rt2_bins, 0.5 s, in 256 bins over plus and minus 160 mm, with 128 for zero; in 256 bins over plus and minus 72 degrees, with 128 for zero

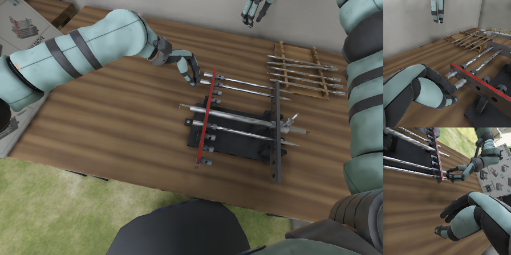R 632 -335 168, 11 -17 -98, -24 95 -19, 16, tips 13 25 105, 18 54 106, 4 54 106. L 521 -134 74, -51 -39 -77, -69 72 9, 3, tips 13 -32 105, 17 -47 105, 3 -47 105. Base. Camera 215 -22 412, 42 -17 -89, -24 -97 7

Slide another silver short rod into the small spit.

0 128 128 128 128 128 128 203 128 128 128 128 128 128 128 128 128 126 122 128 128 128 128 246 128 128 128 129 128 129 128 128 128 128 128 128
